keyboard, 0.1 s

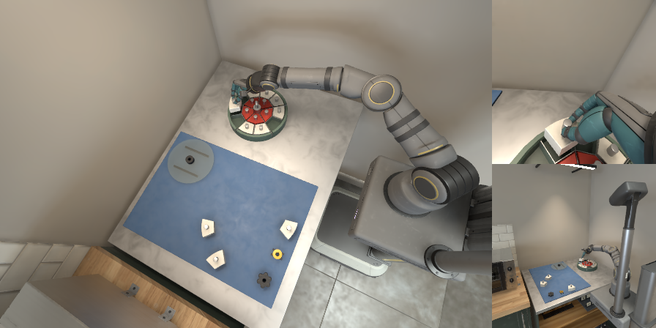R -123 757 564, -41 88 -23, -48 0 88, 3, tips 13 28 105, 13 51 106, 5 37 55. Base. Camera 855, -10 93 36, 99 10 0

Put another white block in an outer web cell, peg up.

> f1 x3
